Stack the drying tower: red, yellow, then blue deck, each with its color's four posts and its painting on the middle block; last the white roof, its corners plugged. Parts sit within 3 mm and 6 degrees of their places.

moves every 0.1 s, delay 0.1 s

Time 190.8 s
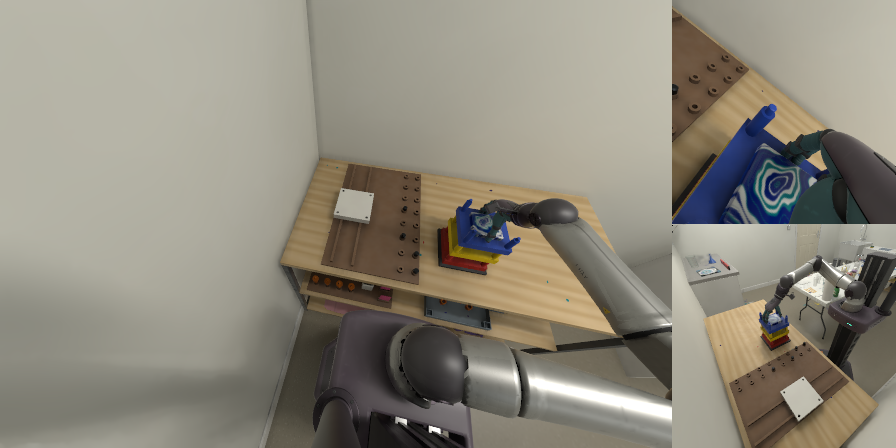C557 R623654349500600500524500597096t514491624i524601625m506602625r490541560l479540554e627597233

Rr500499503l500500502
hold
R499498499r500500502l500500502
R499492500l500500502
R499484500
R499474500r500501501l500500502e498492499
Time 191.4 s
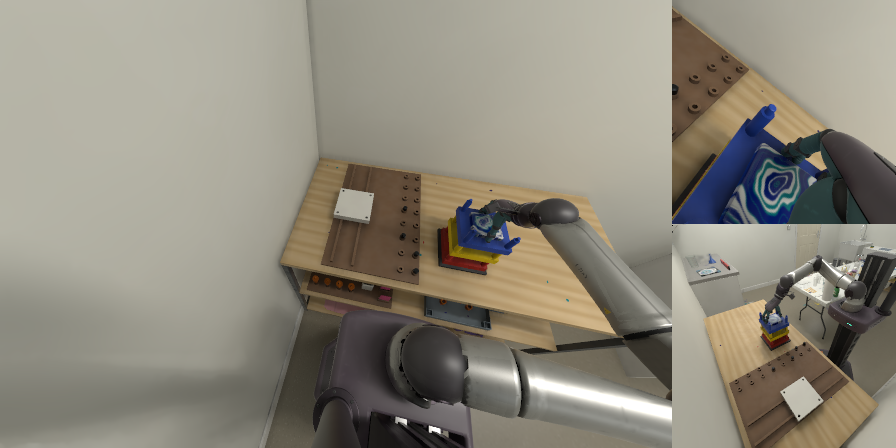C557 R623653349500600500524500597096t515491624i524603625m506603625r491539565l478539558e627597233

R499467499
R499465499
R499469499
R499480499
R499490499
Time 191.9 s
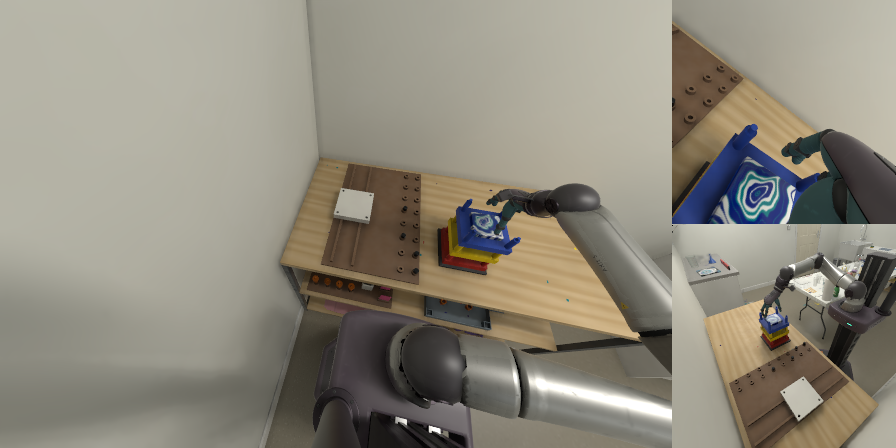C557 R623641349500600500524500597096t515491624i524603625m506603625r491540566l478539560e626592233

hold
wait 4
R498500500
hold
hold
hold
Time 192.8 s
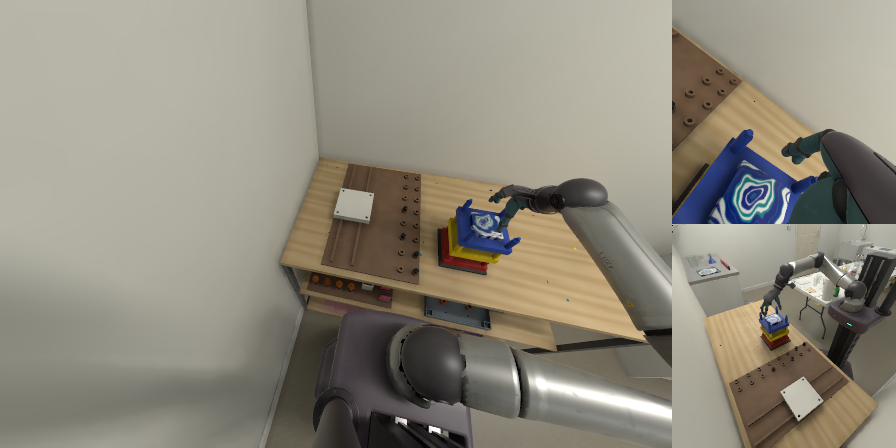C557 R623639349500600500524500597096t515491624i524603625m506603625r491540566l478539560e626591233

hold
Rt500496499i499505498m500502499r499500501
Rt499488495i498513494m499510496r499502515l501499506
Rt499481489i498522486m499519490r497523541l499505528
Rt501478485i498522485m498520488r494564544l495539544
Rt499485488i499514488r496580523l489578522
Rt501493493i499507493m499510492r501564497l492574497
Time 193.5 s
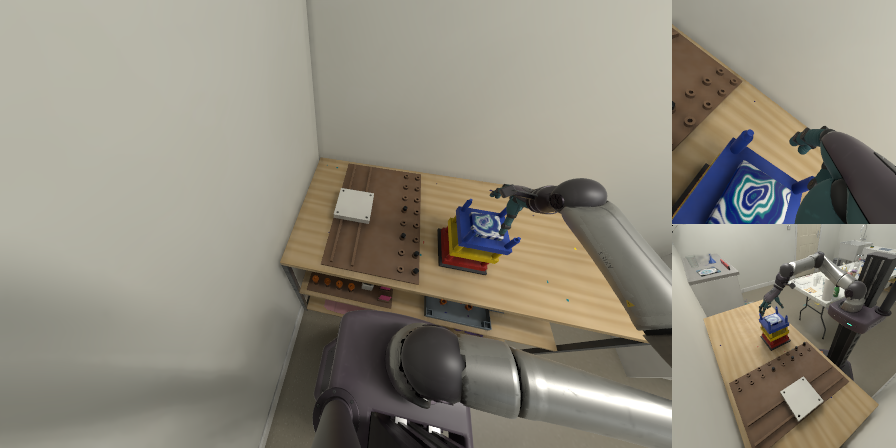C557 R623639349500600500524500597096t515471614i522623614m505621616r487564609l476546591e626591233

Rt500498497r503531490l496544481
Rr502512493l501513489
R497499500t500499499l502506494
R489500505l502504495
R478500511500499500500
